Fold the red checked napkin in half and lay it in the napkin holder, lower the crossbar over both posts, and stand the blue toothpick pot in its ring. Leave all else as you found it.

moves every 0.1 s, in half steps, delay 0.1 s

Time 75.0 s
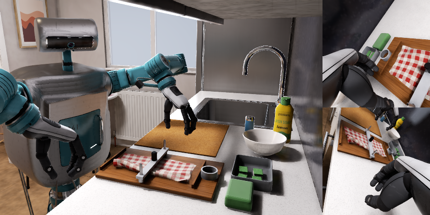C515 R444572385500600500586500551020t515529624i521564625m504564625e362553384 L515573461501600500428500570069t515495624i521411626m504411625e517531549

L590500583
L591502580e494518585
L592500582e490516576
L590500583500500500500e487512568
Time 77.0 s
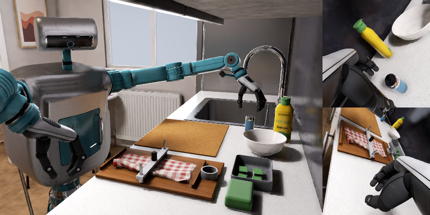C515 R444572385500600500586500551020t515529624i521564625m504564625e362553384 L598577536499600499428500569069t515495624i521411626m504411625e517542577

hold
L500504493
L498512484502500499500
L497524475
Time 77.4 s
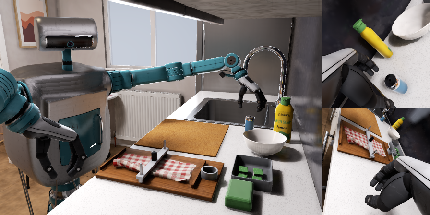C515 R444572385500600500586500551020t515529624i521564625m504564625e362553384 L598577535500600500427500569069t515495624i521411626m504411625e517542577

L497534475
L497542482
L499542491
L500536497
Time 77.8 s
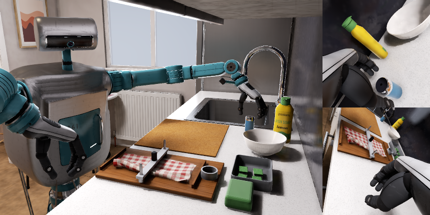C515 R444572385500600500586500551020t515529624i521564625m504564625e362553384 L598585531500600500427500569069t515495624i521411626m504411625e517545576

L500530500
L500520500
L500512500
hold
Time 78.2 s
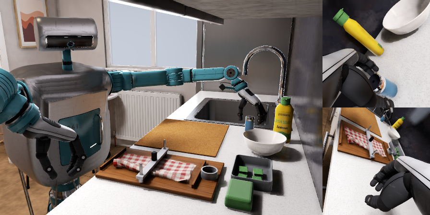C515 R444572385500600500586500551020t515529624i521564625m504564625e362553384 L598590531500600500427500569069t515495624i521411626m504411625e517548577

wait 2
Lt500494500i500504500m500505500
hold
Li500504500m500505500
Lt500495500i500505500m500505500
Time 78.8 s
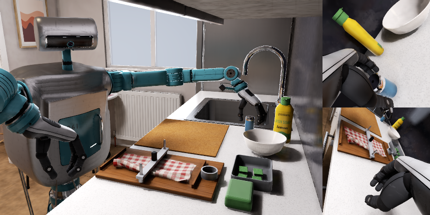C515 R444572385500600500586500551020t515529624i521564625m504564625e362553384 L598590530500600500427500569063t515492624i521414626m504414625e517548577

Lt500496500i500505500m500505500
Lt500496500i500505500m500505500
Lt500496500i500505500m500505500
Lt500496500i500505500m500505500
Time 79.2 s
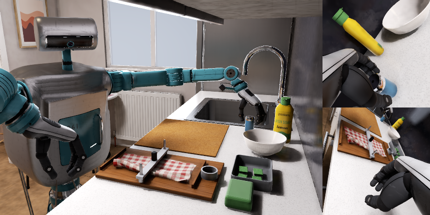C515 R444572385500600500586500551020t515529624i521564625m504564625e362553384 L598590530500600500427500569051t515486624i521420626m504421626e517548577

Lt500496500i500505500m500505500
Lt500496500i500505500m500505500
Lt500496500i500506500m500505500
Lt500496500i500506500m500505500
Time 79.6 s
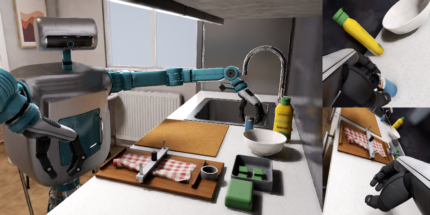C515 R444572385500600500586500551020t515529624i521564625m504564625e362553384 L598590530500600500427500569042t516482624i521425626m504426626e517548577

Lt500496500i500506500m500506500
Lt500496500i500506500m500506500
Lt500499500i500501500m500501500
Lt500493499i500504499m500501499
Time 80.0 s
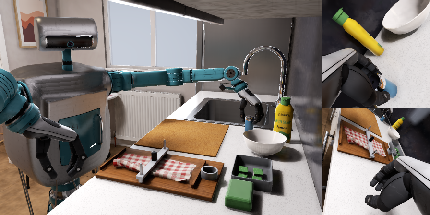C515 R444572385500600500586500551020t515529624i521564625m504564625e362553384 L598590530500600500427500569034t516480625i521431626m504432626e517548577

Lt500486497i500507498m500503498
Lt501483496i499510497m500505498
hold
Lt501483496i499511497m500507498
hold
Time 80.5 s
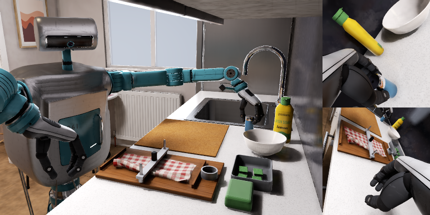C515 R444572385500600500586500551020t515529624i521564625m504564625e362553384 L598590530500600500427500569031t515478624i521432625m504432625e517548577

hold
L501494502
L500486500
L495474493
L490464482e498478501
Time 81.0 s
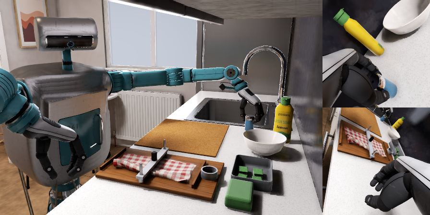C515 R444572385500600500586500551020t515529624i521564625m504564625e362553384 L598589531500600500427500569031t515478624i521432625m503432625e517547577

L480456468
L471450452
L460448436500502500500
L454450425
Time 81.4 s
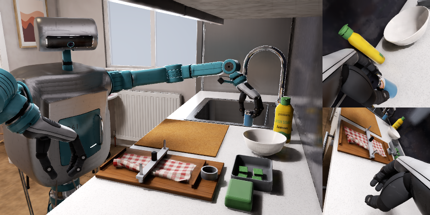C515 R444572385500600500586500551020t515529624i521564625m504564625e362553384 L593579523500600500427500569031t515478624i521432625m503432625e516543577

L451458417500502500500
L449468414501502502500
L446478413501504502500e505480469
L445486411500504500500e504482471
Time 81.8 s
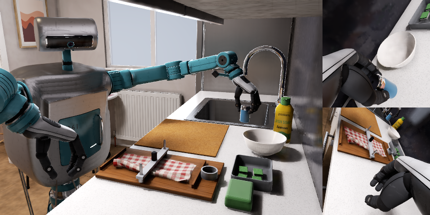C515 R444572385500600500586500551020t515529624i521564625m504564625e362553384 L584572508500600501428500570031t515478624i521432625m503432625e517540574

L446492409498504501500e503488466
L444496407498504501500e505488458
L444498407500504500500
L443498408500504500500
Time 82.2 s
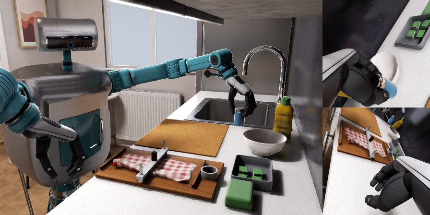C515 R444571385500600500586500551020t515529624i521564625m504564625e362553384 L572570489500600500430500572031t515478624i521432625m503432625e518537566

L444498407500504500500
L446498409500504500500
L444498410500504500500e496490435
L444498410499504498500e492484433
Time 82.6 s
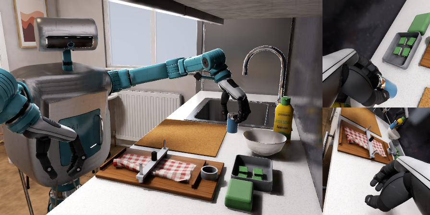C515 R444572385500600500586500551020t515529624i521564625m504564625e362553384 L559570467500600501433499574031t515478624i521432625m503432625e518534550

L446496409497504500500
L446498409498504501500
L444504410500504500500
L444512410500504500500
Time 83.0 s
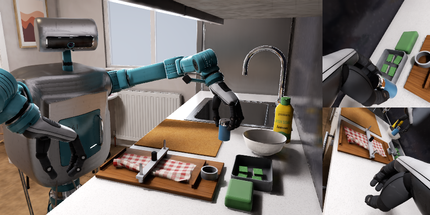C515 R444572385500600500586500551020t515529624i521564625m504564625e362553384 L547569448500600500435500576031t515478624i521432625m503432625e515533535

L447520415e473504426
L452526421499502498500e471504430
L462528436499502498500
L471528452
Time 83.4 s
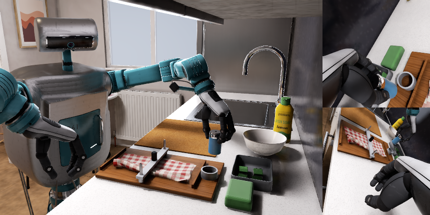C515 R444572385500600500586500551020t515529624i521564625m504564625e362553384 L537574431500600501436500577031t515478624i521432625m503432625e509534520

L483522473
L494514487
L498506497
hold
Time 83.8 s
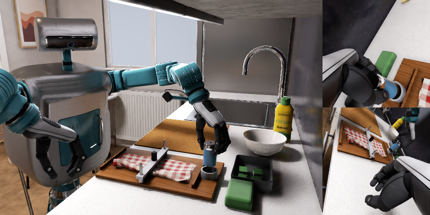C515 R444572385500600500586500551020t515529624i521564625m504564625e362553384 L534578426500600500436500577031t515478624i521432625m503432625e507536517

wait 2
L500500500
L499504498
L499508498
L500510500
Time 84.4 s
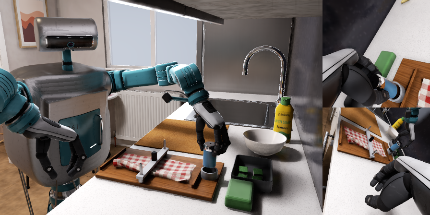C515 R444572385500600500586500551020t515529624i521564625m504564625e362553384 L533579425500600500436500577031t515478624i521432625m503432625e507537516

L500510500
L500510500
L500510500
L500510500
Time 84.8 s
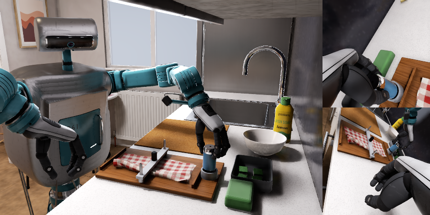C515 R444572385500600500586500551020t515529624i521564625m504564625e362553384 L533581425500600500436500577031t515478624i521432625m503432625e507537517

L500510500
L500510500
L500510500
L500510500
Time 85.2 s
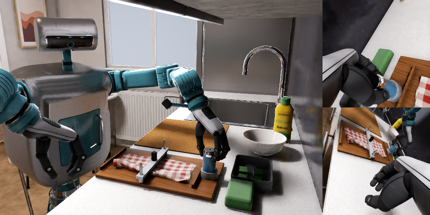C515 R444572385500600500586500551020t515529624i521564625m504564625e362553384 L533583425500600500436500577031t515478624i521432625m503432625e508539517

L500510500t500484496m501506498
L500510500
L500510500
L500510500
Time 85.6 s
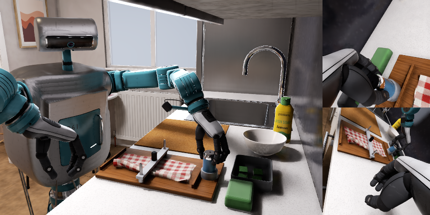C515 R444572385500600500586500551020t515529624i521564625m504564625e362553384 L533585425500600500436500577031t515478624i521432625m504432625e508540517

L500510500
L500510500
hold
hold
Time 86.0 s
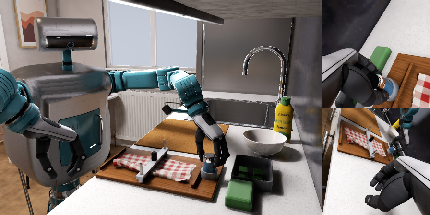C515 R444572385500600500586500551020t515529624i521564625m504564625e362553384 L533587425500600500436500577031t515478624i521432625m504432625e508541517

hold
L500504500t500492499i500505499m500503499
Lt500499500i500500501m500500501
Lt500501500i500499500m500499500
Lt500501500i500498500m500498500
Lt500502499i500498499m500498499
Lt500502500i500497500m500497500
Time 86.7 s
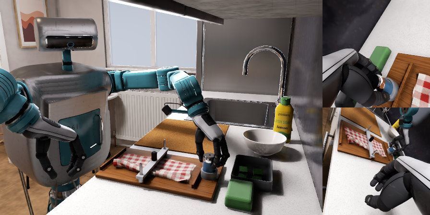C515 R444572385500600500586500551020t515529624i521564625m504564625e362553384 L533587425500600500436500577034t515480624i521431626m504431626e508541517

Lt500509500i500490500m500490500
Lt500513500i500485500m500486500
Lt500509500m500488500
hold
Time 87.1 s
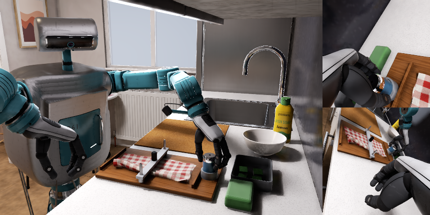C515 R444572385500600500586500551020t515529624i521564625m504564625e362553384 L533588425500600500436500577051t515487624i521422626m504421625e508541517

hold
hold
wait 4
L500496500
L500488500
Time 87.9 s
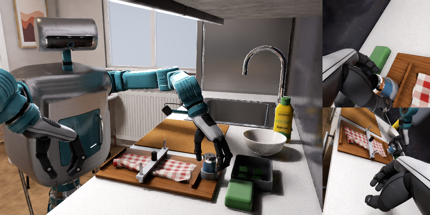C515 R444572385500600500586500551020t515529624i521564625m504564625e362553384 L533587425500600500436500577062t514492624i521415625m504415625e508541517

L500474500
L500460500
L495448506e498468504
L489442515e502462516
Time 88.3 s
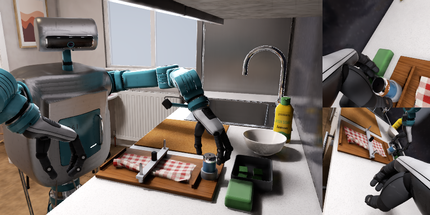C515 R444572385500600500586500551020t515529624i521564625m504564625e362553384 L533581425500600500436500577062t514492624i521415625m504415625e508539517

L476448532e511464534
L461462552e522470556
L448476566e525472570
L444482574
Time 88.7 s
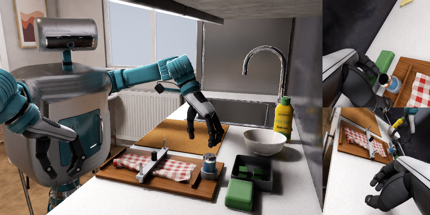C515 R444572385500600500586500551020t515529624i521564625m504564625e362553384 L526571435501600500436501577062t515492624i521415625m504415625e511530528

L442484575
L441484576
L441484576
L441484576
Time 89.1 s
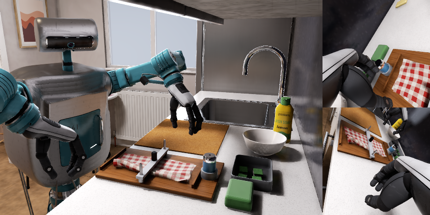C515 R444572385500600500586500551020t515529624i521564625m504564625e362553384 L513568451501600499436501577062t515492624i521415625m504415625e515527542

L442486575e503484557
L445486571e498478553
L452488561
L466492541
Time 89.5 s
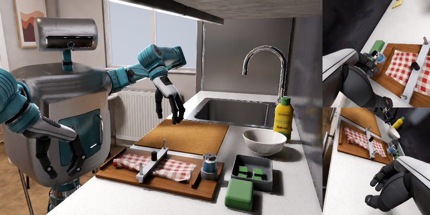C515 R444571385500600500586500551020t515529624i521564625m504564625e362553384 L502565466501600500436501577062t515492624i521415625m504415625e515523553

L482496523
L492500510
L498500504
hold
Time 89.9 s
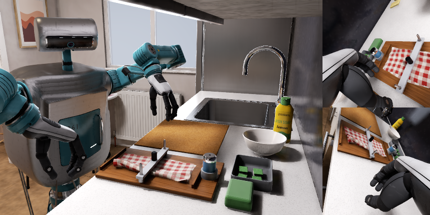C515 R444572385500600500586500551020t515529624i521564625m504564625e362553384 L500564469501600500436500577062t515492624i521415625m504415625e515523555

hold
hold
hold
hold
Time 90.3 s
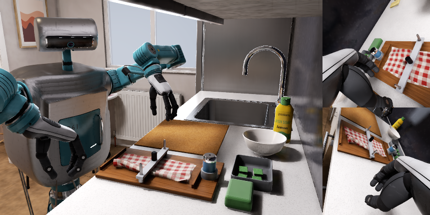C515 R444572385500600500586500551020t515529624i521564625m504564625e362553384 L500564469500600500436500577062t515492624i521415625m504415625e515523555

hold
hold
hold
hold
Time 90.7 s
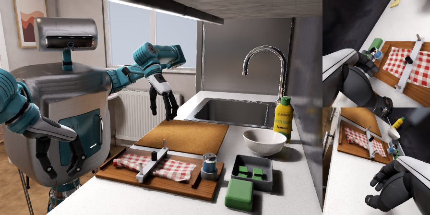C515 R444572385500600500586500551020t515529624i521564625m504564625e362553384 L500564469500600500436500577062t515492624i521415625m504415625e515523555

done
